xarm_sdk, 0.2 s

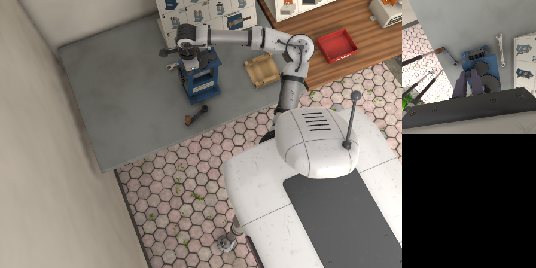R 698 112 227, 0 0 -100, 100 -8 0, 12. Base. Camera -6 351 1587, 31 -12 -94, -39 -92 -1
arm.set_servo_cartesian([697.8, 111.6, 227.4, 180.0, -0.2, 85.5])
arm.set_gripper_position(91)
base.move(0.0, 0.0, 0.0)

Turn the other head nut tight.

arm.set_servo_cartesian([697.4, 112.1, 226.5, 180.0, -0.1, 84.6])
arm.set_gripper_position(207)
